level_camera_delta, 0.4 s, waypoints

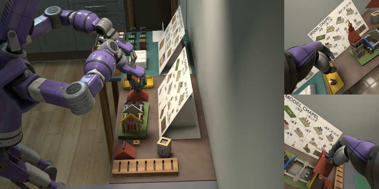R -78 895 1357, 1 100 0, 100 -1 -9, 2, tips 15 35 124, 24 52 125, 6 53 124, -10 34 66. L -143 955 1682, 0 100 0, -98 0 19, 28, tips 15 -25 124, 23 -68 126, 6 -69 125, -9 -40 66. Base. Camera 1166, -4 57 82, 100 7 0

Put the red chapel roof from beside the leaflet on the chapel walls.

R460498577499501502498t503526489i496487494m499489494r500500500 L500500500500500500499t500500500m501501500r500500500
